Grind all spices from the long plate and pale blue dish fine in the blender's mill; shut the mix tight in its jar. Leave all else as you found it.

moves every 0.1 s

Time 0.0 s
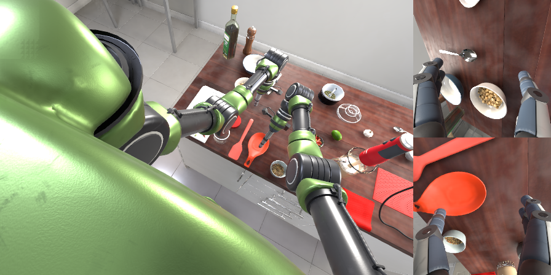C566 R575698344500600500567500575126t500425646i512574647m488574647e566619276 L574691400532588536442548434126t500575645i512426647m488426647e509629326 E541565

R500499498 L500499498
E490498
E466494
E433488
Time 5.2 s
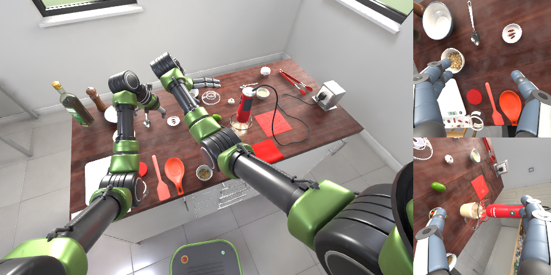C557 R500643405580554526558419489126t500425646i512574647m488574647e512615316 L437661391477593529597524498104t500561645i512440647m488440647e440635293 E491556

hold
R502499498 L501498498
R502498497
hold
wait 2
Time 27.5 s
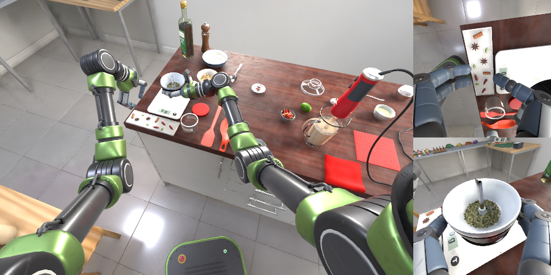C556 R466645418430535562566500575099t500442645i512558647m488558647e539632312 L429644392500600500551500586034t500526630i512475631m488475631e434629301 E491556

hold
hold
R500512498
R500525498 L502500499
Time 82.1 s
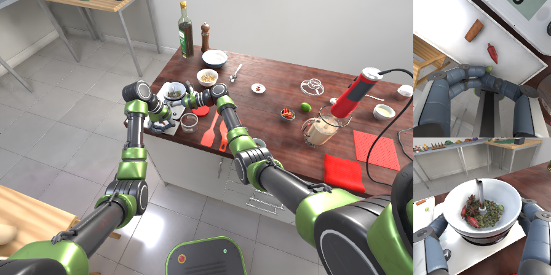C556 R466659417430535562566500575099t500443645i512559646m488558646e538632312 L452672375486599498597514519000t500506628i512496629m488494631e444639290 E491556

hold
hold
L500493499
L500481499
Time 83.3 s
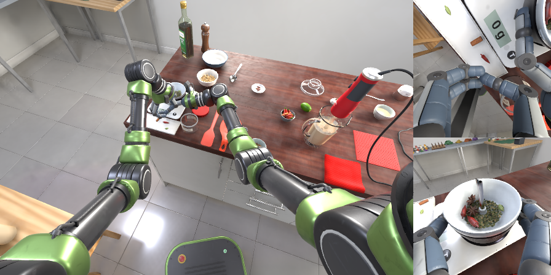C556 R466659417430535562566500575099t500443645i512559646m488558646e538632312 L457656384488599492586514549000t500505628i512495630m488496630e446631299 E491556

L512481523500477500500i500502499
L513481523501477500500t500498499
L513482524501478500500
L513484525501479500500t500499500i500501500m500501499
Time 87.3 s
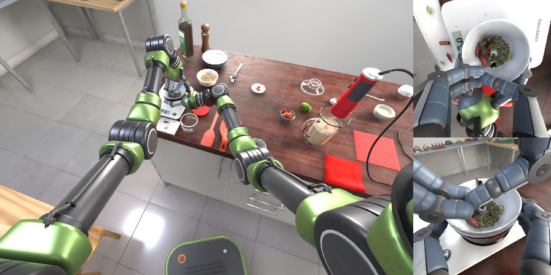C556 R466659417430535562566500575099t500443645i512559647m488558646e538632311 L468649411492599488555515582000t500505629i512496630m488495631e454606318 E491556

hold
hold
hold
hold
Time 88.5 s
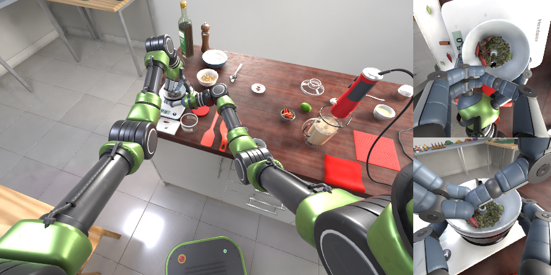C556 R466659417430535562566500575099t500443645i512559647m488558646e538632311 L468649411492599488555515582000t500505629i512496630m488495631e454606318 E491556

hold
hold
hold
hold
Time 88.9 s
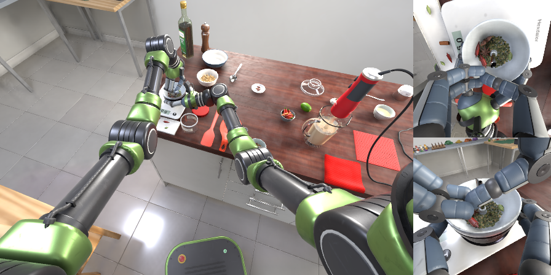C556 R466659417430535562566500575099t500443645i512559647m488558646e538632311 L468649411492599488555515582000t500505629i512496630m488495631e454606318 E491556

hold
hold
hold
hold
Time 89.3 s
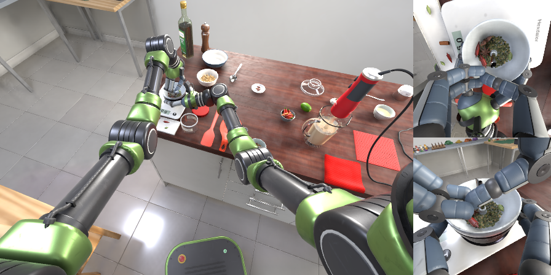C556 R466659417430535562566500575099t500443645i512559647m488558646e538632311 L468649411492599488555515582000t500505629i512496630m488495631e454606318 E491556

hold
hold
hold
hold
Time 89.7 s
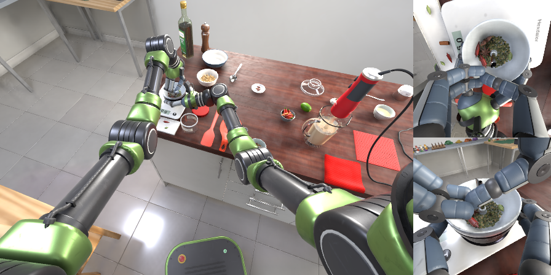C556 R466659417430535562566500575099t500443645i512559647m488558646e538632311 L468649411492599488555515582000t500505629i512496630m488495631e454606318 E491556

hold
hold
hold
hold
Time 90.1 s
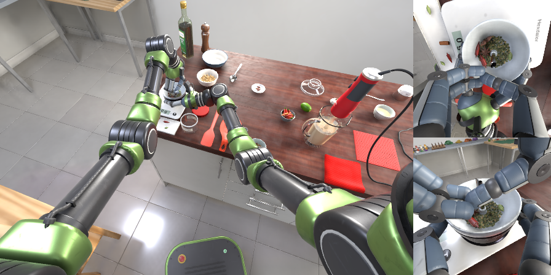C556 R466659417430535562566500575099t500443645i512559646m488558646e538632311 L468649411492599488555515582000t500505629i512496630m488495631e454606318 E491556

hold
hold
hold
hold
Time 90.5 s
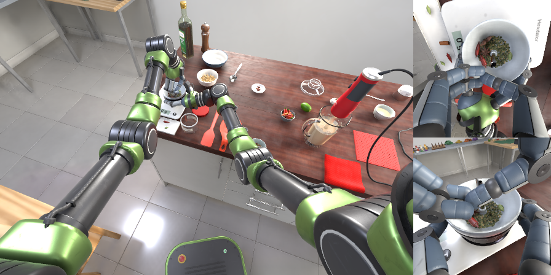C556 R466659417430535562566500575099t500443645i512559647m488558646e538632311 L468649411492599488555515582000t500505629i512496630m488495631e454606318 E491556

hold
hold
hold
hold
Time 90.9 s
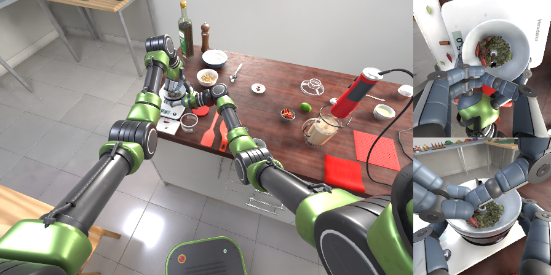C556 R466659417430535562566500575099t500443645i512559647m488558646e538632311 L468649411492599488555515582000t500505629i512496630m488495631e454606318 E491556

hold
hold
hold
hold
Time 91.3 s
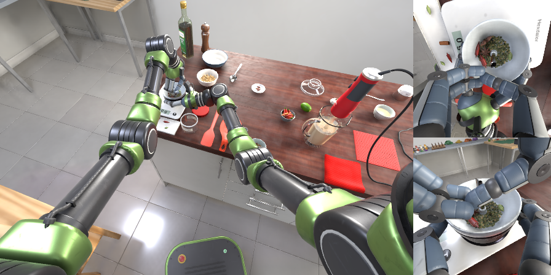C556 R466659417430535562566500575099t500443645i512559647m488558646e538632311 L468649411492599488555515582000t500505629i512496630m488495631e454606318 E491556

hold
hold
hold
hold
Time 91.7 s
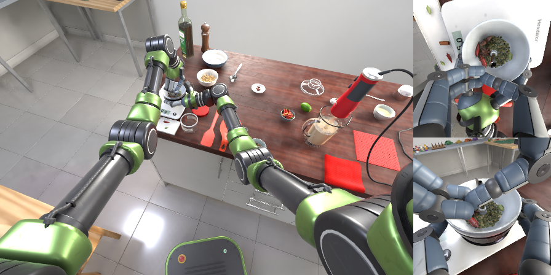C556 R466659417430535562566500575099t500443645i512559647m488558646e538632311 L468649411492599488555515582000t500505629i512496630m488495631e454606318 E491556

hold
hold
hold
hold
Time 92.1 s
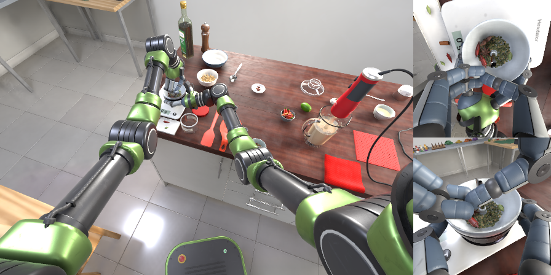C556 R466659417430535562566500575099t500443645i512559647m488558646e538632311 L468649411492599488555515582000t500505629i512496630m488495631e454606318 E491556

hold
hold
hold
hold
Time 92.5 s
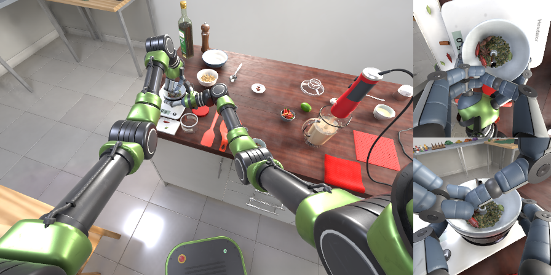C556 R466659417430535562566500575099t500443645i512559647m488558646e538632311 L468649411492599488555515582000t500505629i512496630m488495631e454606318 E491556

hold
hold
hold
hold
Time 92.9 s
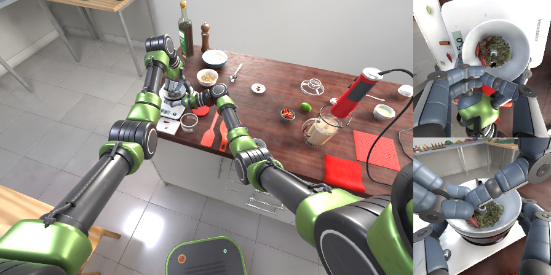C556 R466659417430535562566500575099t500443645i512559647m488558646e538632311 L468649411492599488555515582000t500505629i512496630m488495631e454606318 E491556

hold
hold
hold
hold
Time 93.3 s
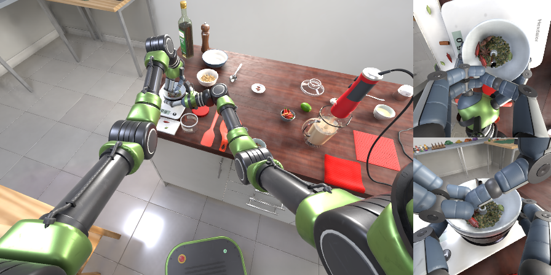C556 R466659417430535562566500575099t500443645i512559647m488558646e538632311 L468649411492599488555515582000t500505629i512496630m488495631e454606318 E491556

hold
L494494482500502500500t500499499
L488489467501504499500t500504500i500496500m500497500
L483484462501510498500t500512500i500489500m500489500
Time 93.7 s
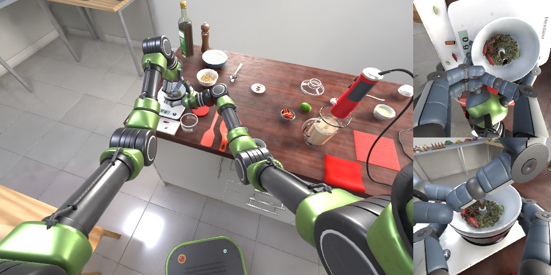C556 R466659417430535562566500575099t500443645i512559647m488558646e538632311 L466647406492599489558514581000t500507629i512494630m488494631e453610315 E491556

L481480467501515498500t500512500i500486500m500486500
L481478476501519498500t500514501i500486501m500486500
L481479483502521497500t500509500i500491500
L482484486502523497500
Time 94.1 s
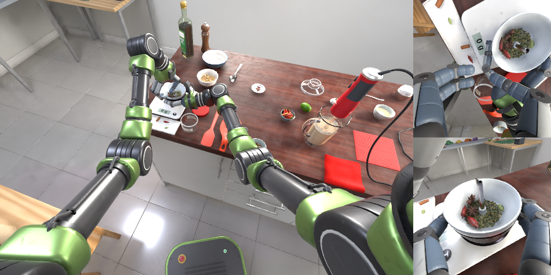C556 R466659417430535562566500575099t500443645i512559647m488558646e538632312 L460641399493599492573510567024t500521630i512480631m488480631e449617312 E491556

L481491487502524496500t500502500
L481501487502524496500
L481512487502523496500
L482525487502523497500
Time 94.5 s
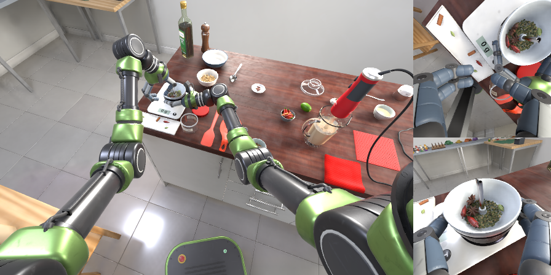C556 R466659417430535562566500575099t500443645i512559646m488558646e538632311 L454642395495600496589506546027t500522630i512479630m488479631e443620310 E491556

L481535487501523497500
L482544488501524497500
L482549488502523496500
L484552489502521496500
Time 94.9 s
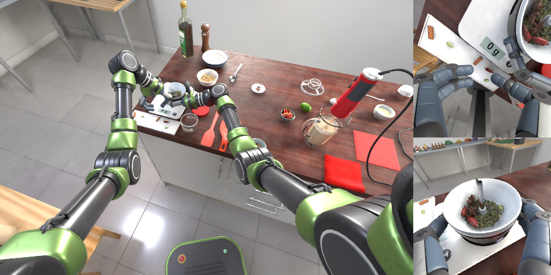C556 R466659417430535562566500575099t500443645i512559647m488558646e538632311 L448656392498600499598502521027t500522630i512479630m488479631e439624306 E491556

L486551490502517497500
L491543493501511498500
L496533495
L499520497
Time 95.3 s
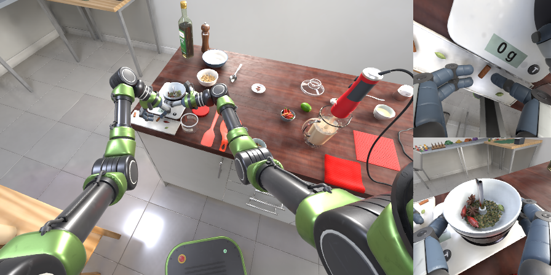C556 R466659417430535562566499575099t500443645i512559647m488558646e538632312 L445670390501600500600499509027t500522630i512479630m488479631e437627303 E491556

hold
hold
hold
hold
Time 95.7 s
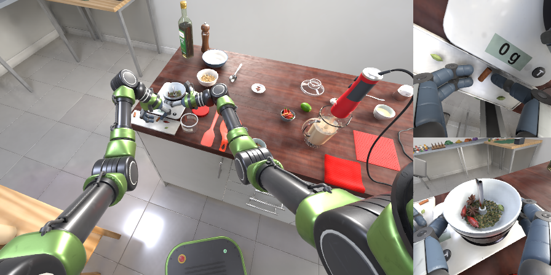C556 R466659417430535562566499575099t500443645i512559647m488558646e538632312 L445672390501600500600499509027t500522630i512479630m488479631e437628303 E491556

hold
Lt500499500i500501500m500501500
L501499499t500495500i500505500m500505500
L501500499
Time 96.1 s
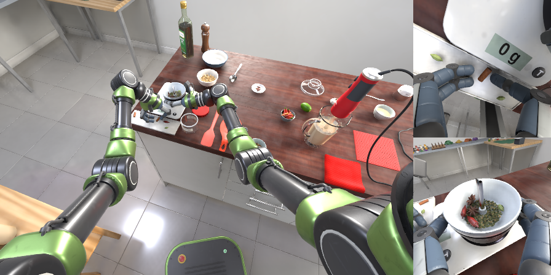C556 R466659417430535562566500575099t500443645i512559647m488558646e538632312 L445672390501600500600499509022t500520630i512481630m488481631e437628303 E491556

L501500499500500501500t500495500i500505500m500505500
L500500499t500495500i500505500m500505500
L500500499t500495500i500505500m500505500
L500501499t500495500i500505500m500505500
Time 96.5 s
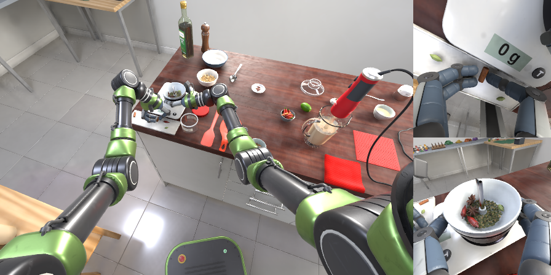C556 R466659417430535562566500575099t500443645i512559647m488558646e538632312 L445672390500600500600500509010t500514629i512487630m488487631e437627303 E491556

Lt500495500i500505500m500505500
Lt500495500i500505500m500505499
Lt500500501i500502500m500503499
Lt500499499i500501499m500502499
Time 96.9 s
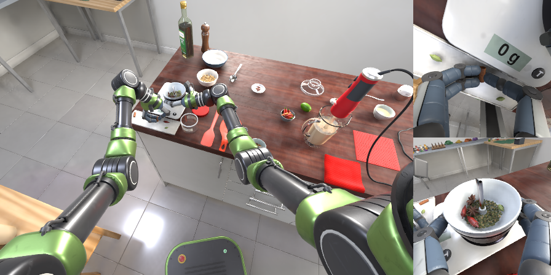C556 R466659417430535562566499575099t500443645i512559647m488558646e538632312 L445672390500600500600500509005t500511630i512489631m488490631e437627303 E491556

Lt500498498i500502498m500502498
hold
L500500498t500497499i500503499m500503499
hold
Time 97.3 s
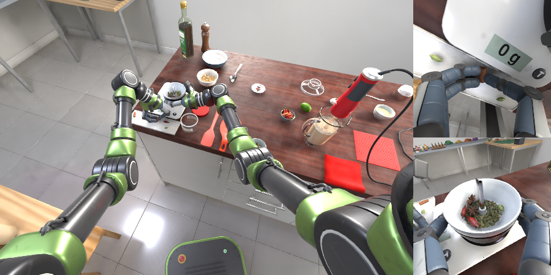C556 R466659417430535562566500575099t500443645i512559646m488558646e538632312 L445672390500600500600500509004t500511629i512490630m488490630e437627303 E491556

hold
hold
L500488498
L501475500
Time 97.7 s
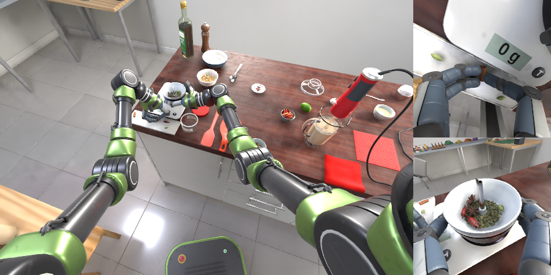C556 R466659417430535562566500575099t500443645i512559647m488558646e538632312 L445671390500600500600500509002t500510628i512491630m488491630e437627303 E491556

L505460506
L510450514t500497499i500502499m500502499
L516447521500501500500t500497499i500502499m500503499
L516455522t500497499i500502499
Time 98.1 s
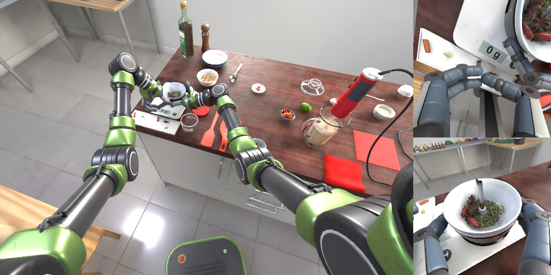C556 R466659417430535562566499575099t500443645i512559647m488558646e538632312 L448656395500600500600500508000t500506627i512493629m488494629e438622308 E491556

L512472515t500497499i500503499m500503499
hold
Lt500498499m500502499
Li500502500
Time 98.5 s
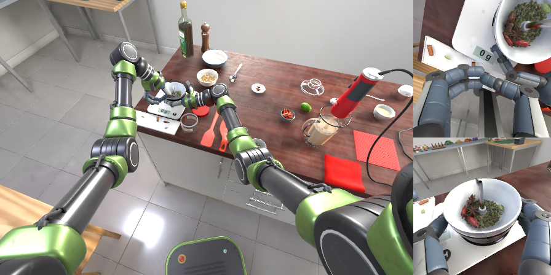C556 R466659417430535562566500575099t500443645i512559647m488558646e538632311 L450651398500600500600500508000t500505627i512495629m488495629e439616312 E491556

Lt500501501i500499501m500500501
hold
Li500500501
Lt500499500i500501500m500501500
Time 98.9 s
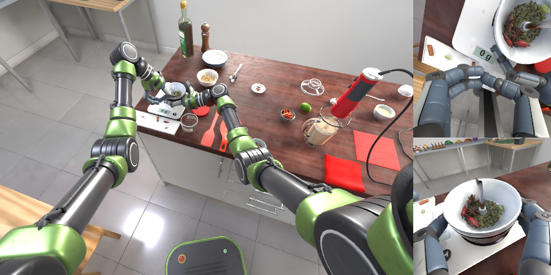C556 R466659417430535562566500575099t500443645i512559647m488558646e538632311 L450651398500600500600500508000t500506628i512494630m488495630e439616312 E491556

Lt500497499i500502499m500503499
Lt500496498i500503498m500503498
Lm500503498
Lt500498499i500502499m500502499
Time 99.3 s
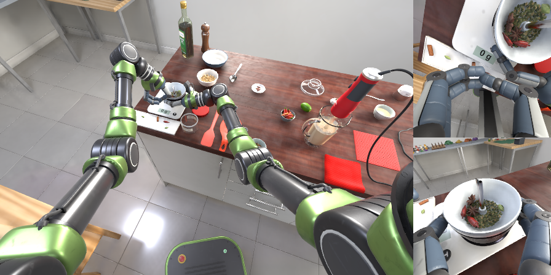C556 R466659417430535562566500575099t500443645i512559647m488558646e538632311 L450651398500600500600500508000t500504627i512495629m488496629e439616312 E491556

Lt500501501i500500501m500500501
hold
Lm500501500
Lt500499500i500501500
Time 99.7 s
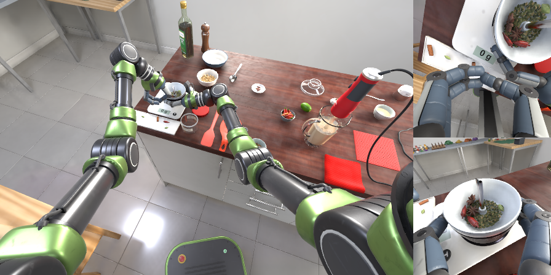C556 R466659417430535562566500575099t500443645i512559647m488558646e538632311 L450651398500600500600500508000t500505629i512495630m488496630e439616312 E491556

hold
hold
hold
hold
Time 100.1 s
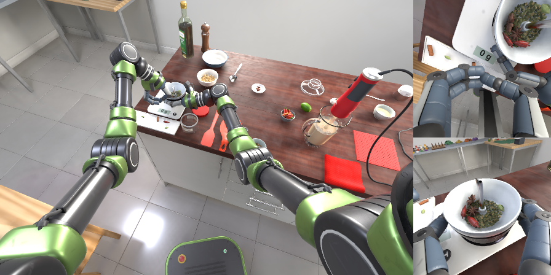C556 R466659417430535562566500575099t500443645i512559647m488558646e538632311 L450651398500600500600500508000t500505629i512495630m488496630e439616312 E491556

hold
hold
hold
hold
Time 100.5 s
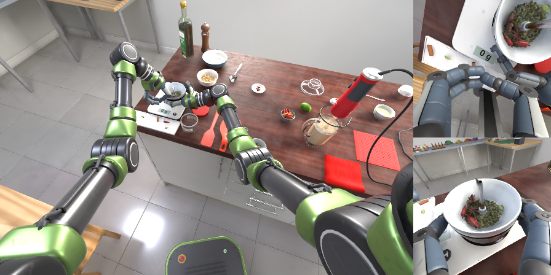C556 R466659417430535562566500575099t500443645i512559647m488558646e538632311 L450651398500600500600500508000t500505629i512495630m488496630e439616312 E491556

hold
hold
hold
hold
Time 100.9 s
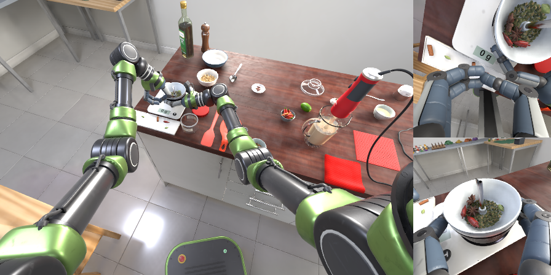C556 R466659417430535562566500575099t500443645i512559647m488558646e538632311 L450651398500600500600500508000t500505629i512495630m488496630e439616312 E491556

hold
hold
hold
hold
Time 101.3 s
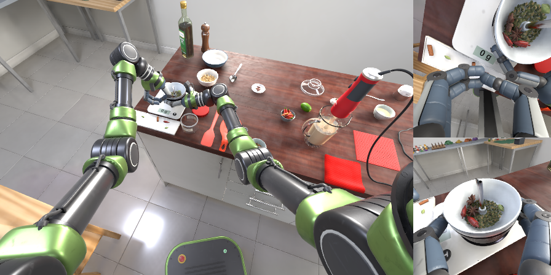C556 R466659417430535562566500575099t500443645i512559647m488558646e538632311 L450651398500600500600500508000t500505629i512495630m488496630e439616312 E491556

hold
hold
hold
hold
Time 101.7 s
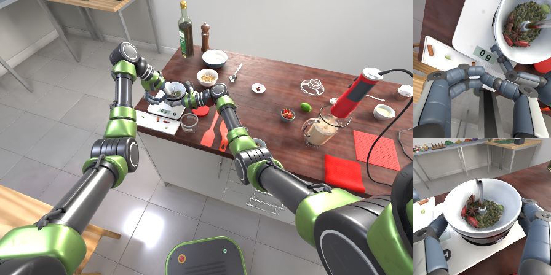C556 R466659417430535562566500575099t500443645i512559647m488558646e538632311 L450651398500600500600500508000t500505629i512495630m488496630e439616312 E491556

hold
hold
hold
hold
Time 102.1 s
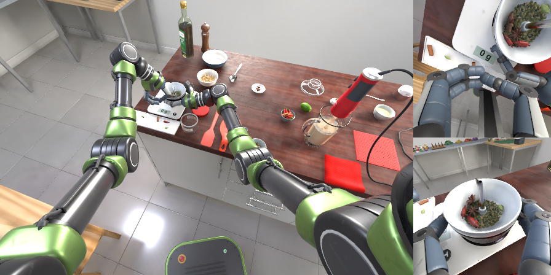C556 R466659417430535562566500575099t500443645i512559647m488558646e538632311 L450651398500600500600500508000t500505629i512495630m488496630e439616312 E491556

hold
hold
hold
hold
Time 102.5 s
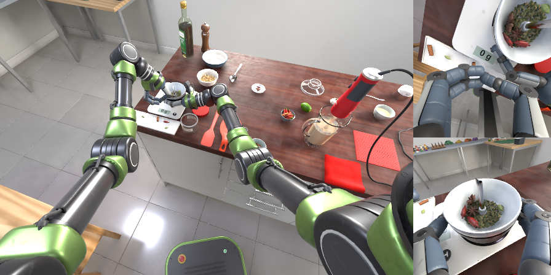C556 R466659417430535562566500575099t500443645i512559647m488558646e538632311 L450651398500600500600500508000t500505629i512495630m488496630e439616312 E491556

hold
hold
hold
hold
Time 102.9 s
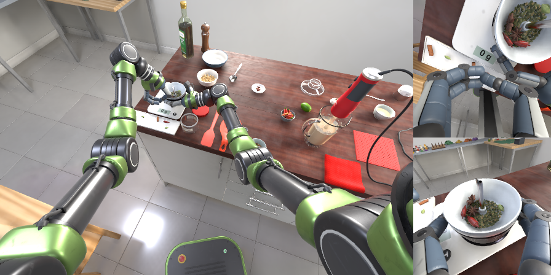C556 R466659417430535562566500575099t500443645i512559647m488558646e538632311 L450651398500600500600500508000t500505629i512495630m488496630e439616312 E491556

hold
hold
hold
hold
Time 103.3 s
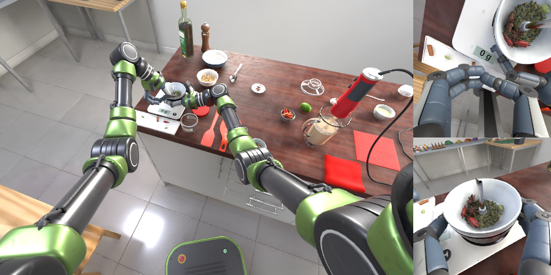C556 R466659417430535562566500575099t500443645i512559647m488558646e538632311 L450651398500600500600500508000t500505629i512495630m488496630e439616312 E491556

L494510488500496500500t500501500i500499500m500500499
L487521479500492500500t500507500i500493500m500493500
L484531474500490500500t500513500i500489500m500486500
L486532478501492500500t500516501i500485501m500484501
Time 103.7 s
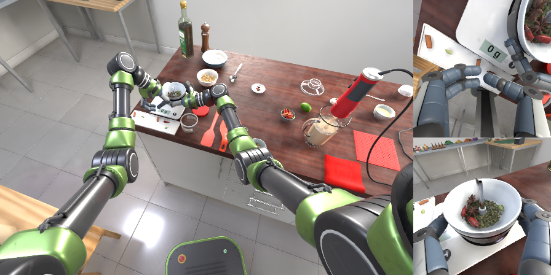C556 R466659417430535562566500575099t500443645i512559647m488558646e538632311 L447658392500600500599500516009t500513629i512488630m488488630e438623307 E491556

L492524486500495500500
L496513493i500493500m500494500
L499504497500499500500t500502500
hold
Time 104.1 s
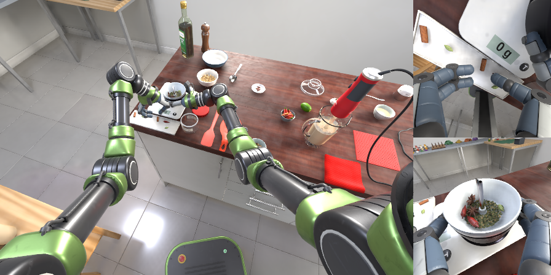C556 R466659417430535562566500575099t500443645i512559647m488558646e538632312 L445663390500600500598500519026t500522630i512479631m488479631e437627303 E491556

hold
hold
hold
L501506499t500495500i500505500m500505500
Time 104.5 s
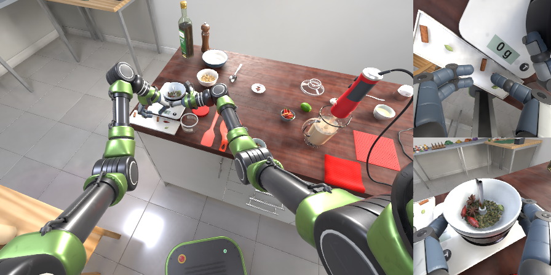C556 R466659417430535562566499575099t500443645i512559647m488558646e538632312 L445663390500600500598500519026t500522630i512479631m488479631e437628303 E491556

L501513499
L501519499t500495500i500505500m500505500
L500520498t500498499i500501499m500501499
L500518498t500496498i500503499m500503499
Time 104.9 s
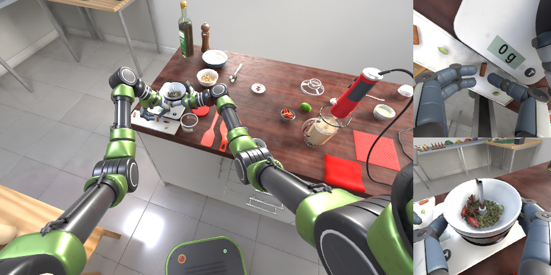C556 R466659417430535562566500575099t500443645i512559647m488558646e538632311 L445668390500600500598500519016t500517629i512484630m488484630e437628302 E491556

L500514498t500499500i500501500m500501500
Lt500497499i500502500m500502500
Lt500496498i500503499m500503499
Lt500501501i500500501m500500501
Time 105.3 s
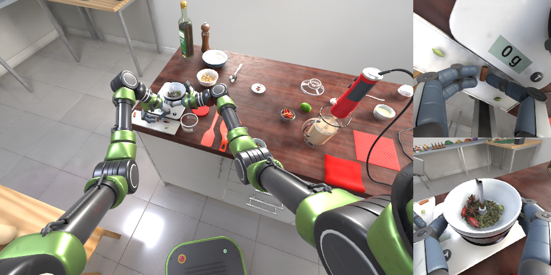C556 R466659417430535562566499575099t500443645i512559647m488558646e538632312 L445671390500600500598500519010t500513628i512486630m488486630e437629301 E491556

Lm500499501
hold
Li500499500
hold
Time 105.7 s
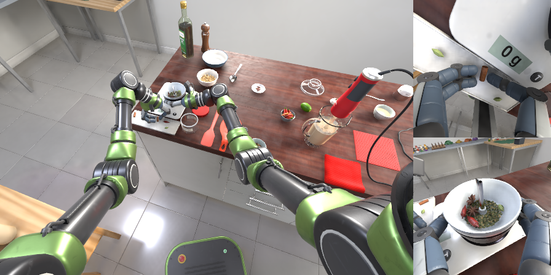C556 R466659417430535562566500575099t500443645i512559647m488558646e538632312 L445671390500600500598500519014t500516629i512485631m488485631e437629301 E491556

L500500499t500495500i500505500m500505500
hold
Lt500495500i500505500m500505500
L501500499t500495500i500505500m500505500
